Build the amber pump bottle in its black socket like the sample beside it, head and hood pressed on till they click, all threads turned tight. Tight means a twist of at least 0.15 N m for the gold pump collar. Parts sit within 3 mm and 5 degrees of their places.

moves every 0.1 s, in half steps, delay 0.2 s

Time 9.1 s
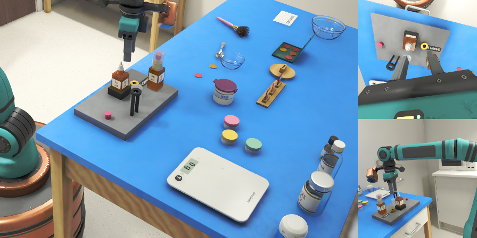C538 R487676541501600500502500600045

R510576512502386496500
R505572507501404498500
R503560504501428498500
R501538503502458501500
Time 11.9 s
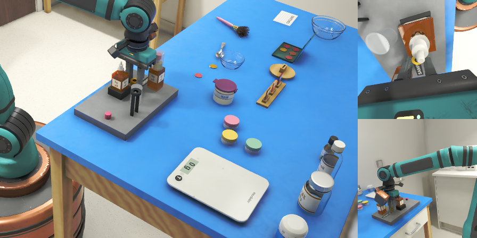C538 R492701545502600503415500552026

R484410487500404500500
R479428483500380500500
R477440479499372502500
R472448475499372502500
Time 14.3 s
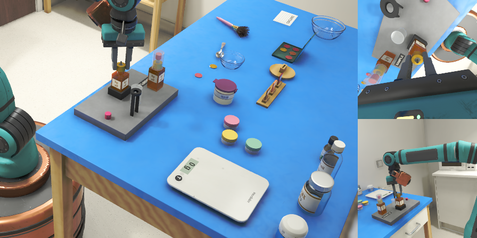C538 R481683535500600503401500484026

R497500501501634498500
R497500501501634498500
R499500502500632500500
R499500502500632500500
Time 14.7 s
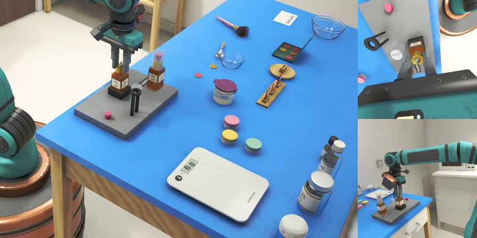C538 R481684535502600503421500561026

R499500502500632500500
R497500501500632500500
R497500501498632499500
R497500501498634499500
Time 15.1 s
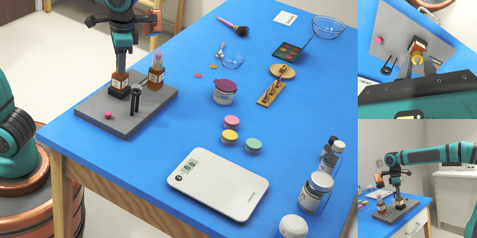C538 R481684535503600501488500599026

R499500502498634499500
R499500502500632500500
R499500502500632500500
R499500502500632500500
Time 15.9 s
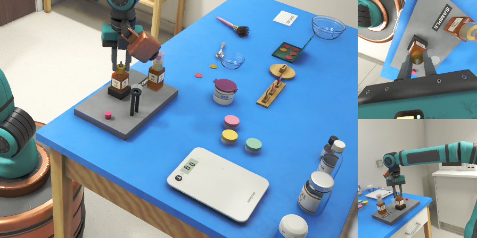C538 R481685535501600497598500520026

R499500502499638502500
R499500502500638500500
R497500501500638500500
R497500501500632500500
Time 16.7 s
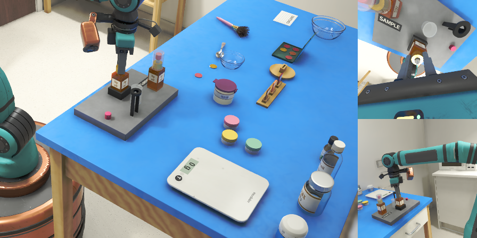C538 R481685535497600499509500400026

hold
R497498501500500500510
hold
hold
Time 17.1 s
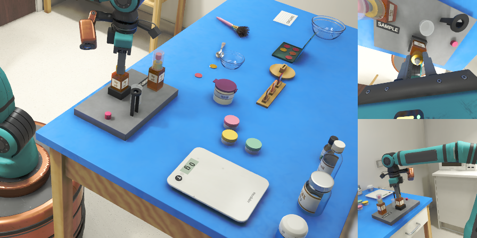C538 R481685535497600500502500400026

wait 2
R497498501500500496500
R497498501501492494500
R497498501501454494500
R499498502502410496500
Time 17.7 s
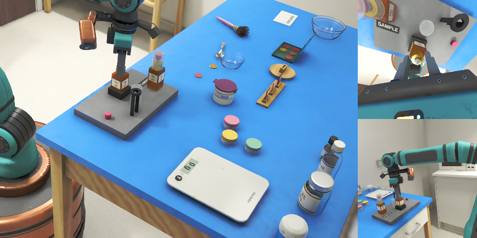C538 R481685535497600500502500400036

R499498502501376498500
R499498502500364500500
R497498501498362499500
R497498501498362499500
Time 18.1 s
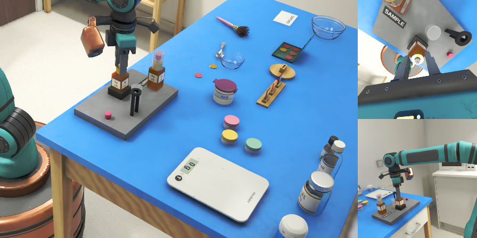C538 R481685535500600500543500410036

R497498501501362498500
R497498501500360500500
R498498499500360500500
R499498502498360499500
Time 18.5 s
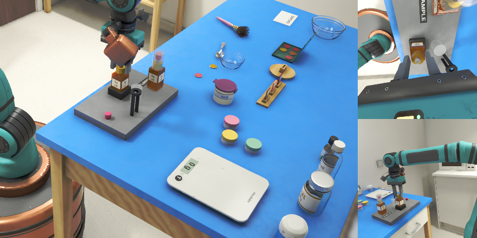C538 R481685535500600500592500461036

R499498502501362498500
R497498501501362498500
R497498501500362500500
R497498501500362500500
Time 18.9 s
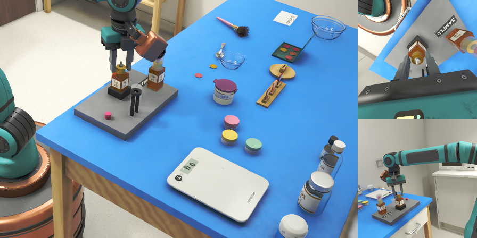C538 R481685536500600500585501552036

R499498502500362500500
R500498500500362500500
R498498499500360500500
R497498501500360500500
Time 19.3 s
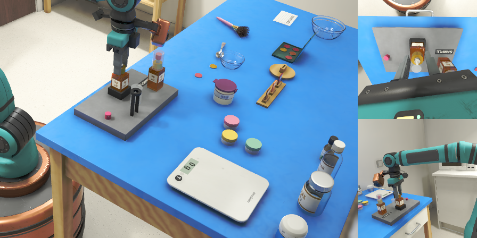C538 R481685536500600500519500598036

R497498501502360501500
R497498501502362501500
R500500500500362500500
R499500502500362500500
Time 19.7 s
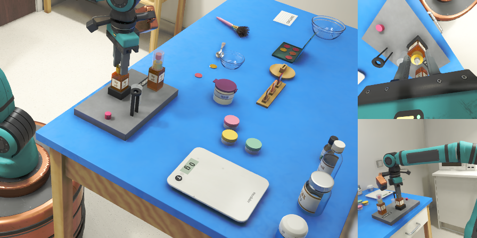C538 R481685535500600500440500580036

R499498502500362500500
R497498501499362502500
R497498501499362502500
R497498501500360500500
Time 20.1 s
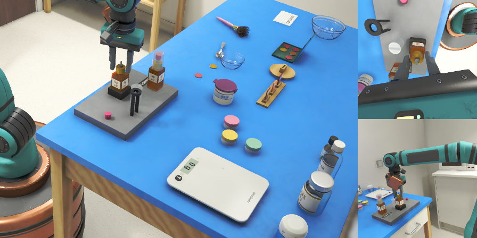C538 R481685536500600500400500510036

R499498502500362500480
R500498500500394500500
R498498499498440499500
R497498501
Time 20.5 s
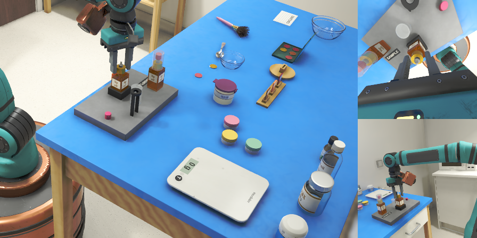C538 R481685535500600501426500433030

hold
R497498501499532502500
R498498499499578502500
R500498500500616500500
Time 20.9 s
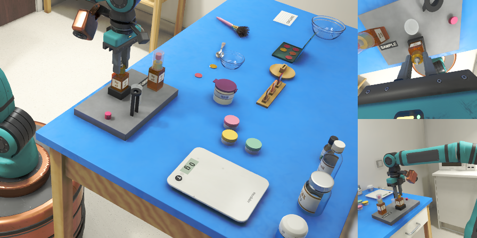C538 R481685536500600500446500416026

R497498501500634500500
R497498501500638500500
R497498501500638500500
R497498501500638500500
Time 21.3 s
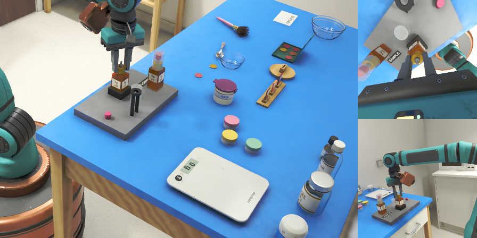C538 R481685535500600500414500449026

R497500501500640500500
R497500501500640500500
R497498501500638500500
R497498501500638500500
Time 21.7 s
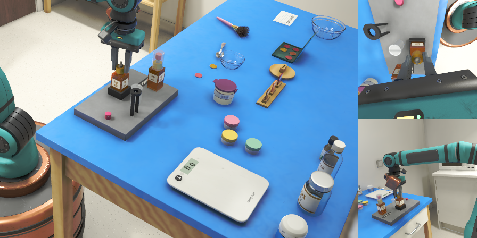C538 R481685535500600500408500539026

R497498501500638500500
R497498501500640500500
R497498501500640500500
R497498501500640500500
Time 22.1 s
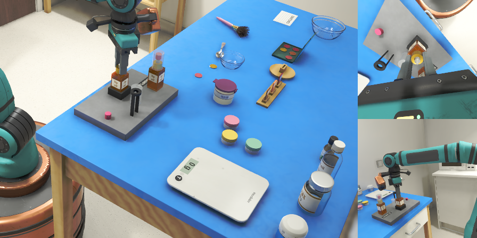C538 R482685535500600500467500594026

R496498503500638500500
R496498503500638500500
R496498503500638500500
R497500501500640500500
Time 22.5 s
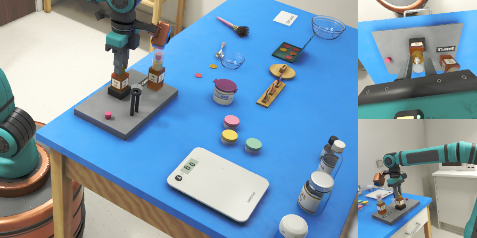C538 R481685535500600500548500588026

R499500502500640500500
R499500502500640500500
R499498502500638500500
R499498502500638500500
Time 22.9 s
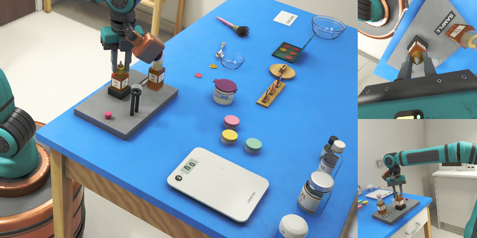C538 R481685535500600500594500534026

R499500502500638500500
R497500501500638500500
R497500501500638500500
R497498501502640501500
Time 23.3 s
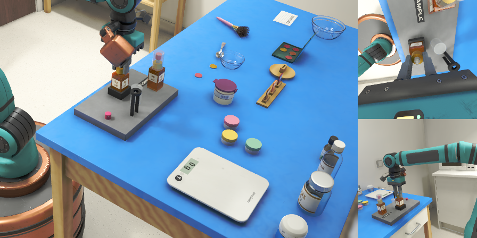C538 R481685535500600500583500444026

R497498501502618501500
R497498501500574500500
R497498501500534500500
hold
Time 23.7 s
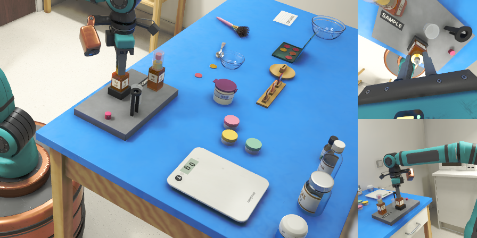C538 R481685535500600500525500403026

hold
hold
R499498502499500502510
hold
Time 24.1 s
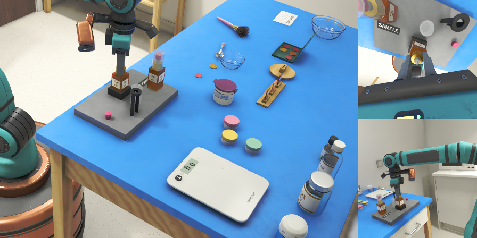C538 R481686535500600500502500400026

hold
hold
R497498501500494500500
R497498501500458500500
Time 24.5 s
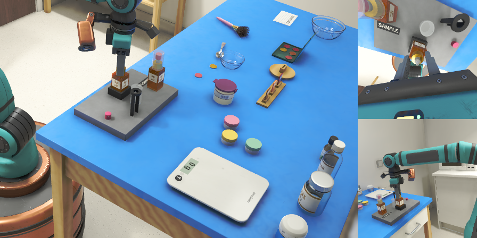C538 R481686535500600500502500400036

R497498501500416500500
R497498501500384500500
R498498499500370500500
R500498500501366498500
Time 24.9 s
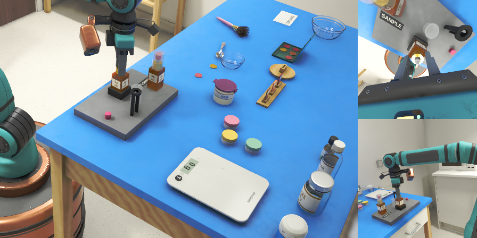C538 R481686535500600500532500405036

R499498502501366498500
R497498501500366500500
R497498501498366499500
R497498501498366499500
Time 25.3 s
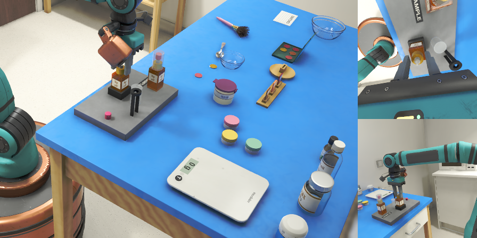C538 R481686535500600500590500456036

R499498502501366498500
R497498501500366500500
R497498501500366500500
R497498501500366500500
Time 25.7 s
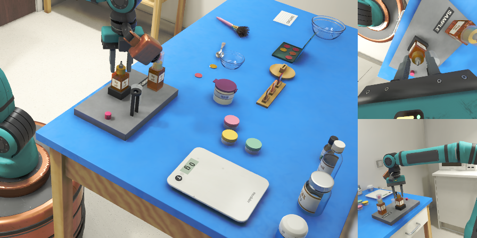C538 R481685535500600500594500535036

R497498501501364498500
R500498500501364498500
R499498502500366500500
R499498502500366500500
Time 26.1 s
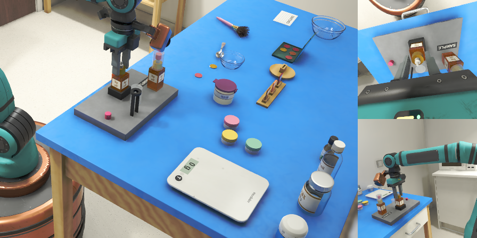C538 R481686535500600500539500592036

R497498501500366500500
R498498499500366500500
R497498501500370500483
R499500502500406500500
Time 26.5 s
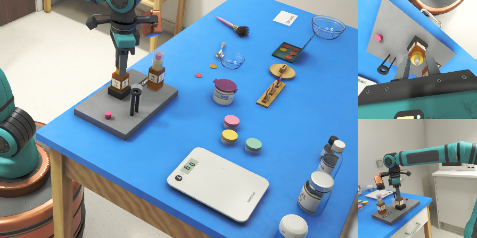C538 R481685535500600500461500592036

R499498502502450501500
hold
R497498501500502500500
R497498501500538500492
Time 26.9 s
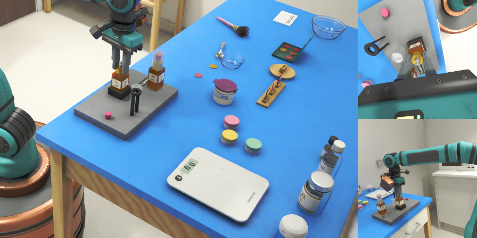C538 R481685535500600500421500561026

R497500501500580500500
R499500502500610500500
R499500502500624500500
R497500501500626500500
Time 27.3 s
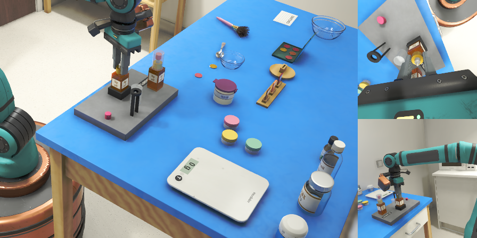C538 R481686535500600500441500580026

R497500501500626500500
R497500501500626500500
R497500501498628499500
R497500501498628499500
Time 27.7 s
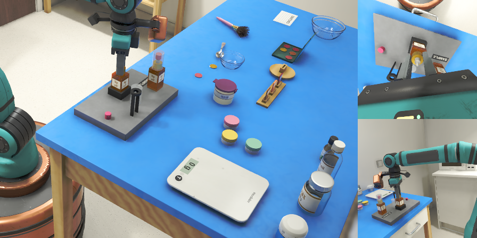C538 R481686535500600501512499599026

R497500501500628500500
R497500501499626502500
R497500501499626502500
R497500501499628502500
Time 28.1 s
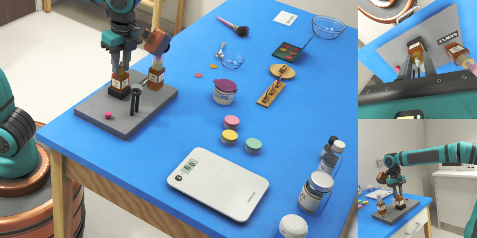C538 R481686535501600500571499570026

R497500501499626502500
R497500501499612502500
R497500501499594502500
R497498501501580503500
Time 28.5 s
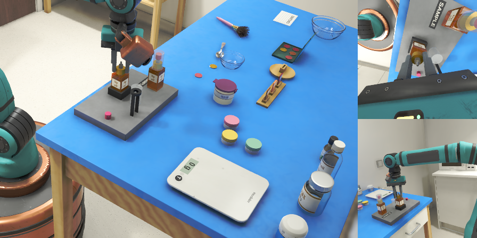C538 R481686536501600500600499493026

R497498501502574501500
R497498501502574501500
R497498501500574500500
R497498501500554500500
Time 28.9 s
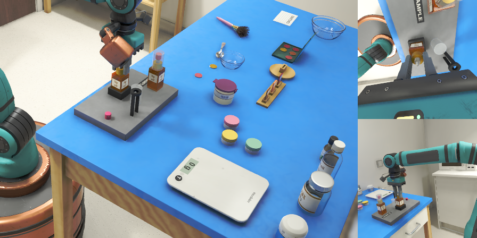C538 R482686535500600500585500447027

hold
hold
hold
hold
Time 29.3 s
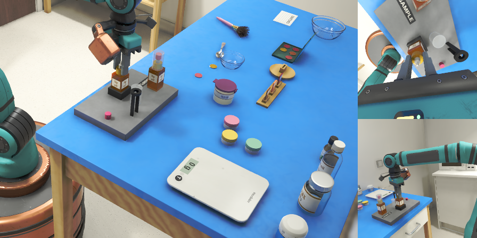C538 R481686535500600500567500426026

R497498501500502500513
hold
hold
hold
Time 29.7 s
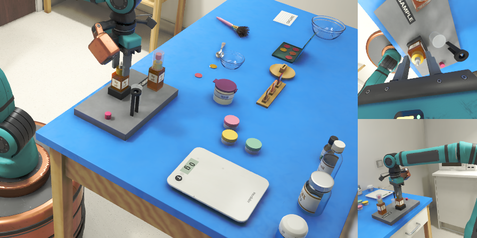C538 R481686535500600500567500426038

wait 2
R498474499500486500500
R497454492500470500500
R493452474500444500500
R491470455500420500500
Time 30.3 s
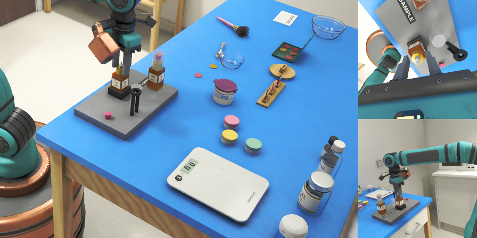C538 R481684535500600500569500428039

R487496445500400500500
R487514440498390499500
R487526442498384499500
R488532443498382499500
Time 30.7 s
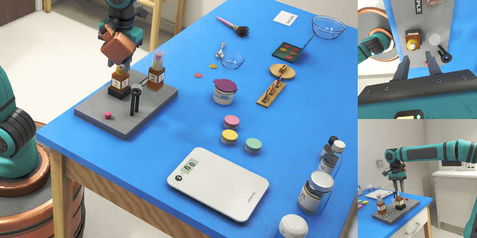C538 R480680528500600501595500468039

R489536445498380499500
R490538444498378499497
R487540442498378499500
R487542440500380500500
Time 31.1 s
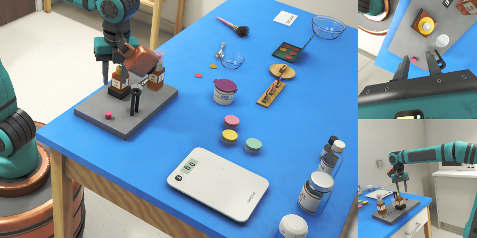C538 R479686518500600500593500538038

R488544447500394500500
R492544458500414500500
R493532474498446499500
R495516488498472499500
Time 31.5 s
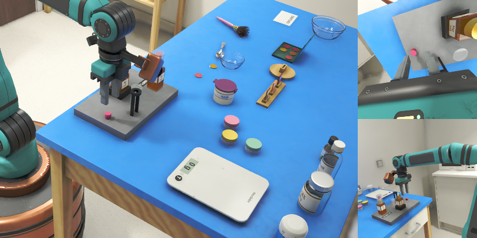C538 R477693508500600501548500588036

hold
hold
hold
R499496502500460500500
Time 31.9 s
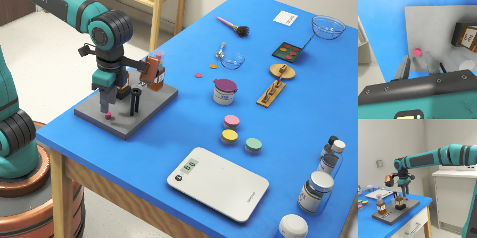C538 R476697505500600500532500595036

R499494502500420500500
R499492502500388500500
R500492500500380500500
R500492500500378500500
